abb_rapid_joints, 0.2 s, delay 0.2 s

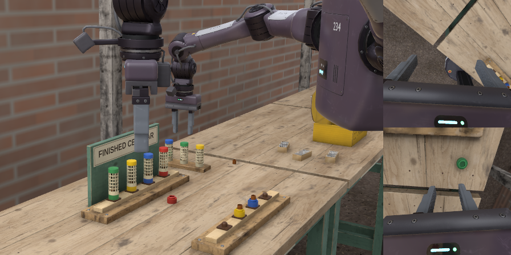R joints 95 76 -122 49 -70 19 3, 380 -691 86, 0 0 -100, 89 -46 0, 42. L joints 135 36 -134 86 -78 36 130, 540 279 322, 0 0 -100, 0 -100 0, 110. Torso joints 779. Base. Camera 558 1162 549, -11 -97 -24, -99 11 2
T_ROB_R: MoveAbsJ [95.0,75.7,-122.1,48.6,-69.6,18.6,3.1], vmax, fine, tool0;
T_ROB_R: g_MoveTo 41.7;
T_ROB_L: MoveAbsJ [134.9,35.7,-134.4,85.9,-78.3,35.9,129.8], vmax, fine, tool0;
T_ROB_L: g_MoveTo 110.0;
Set_torso [778.8];
Set_base [0.0,0.0,0.0];

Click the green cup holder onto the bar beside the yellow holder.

T_ROB_R: MoveAbsJ [95.3,76.2,-122.0,49.1,-69.6,18.2,3.1], vmax, fine, tool0;
T_ROB_L: MoveAbsJ [135.1,35.9,-134.3,86.3,-78.4,35.7,130.0], vmax, fine, tool0;
Set_base [12.3,-13.6,4.0];
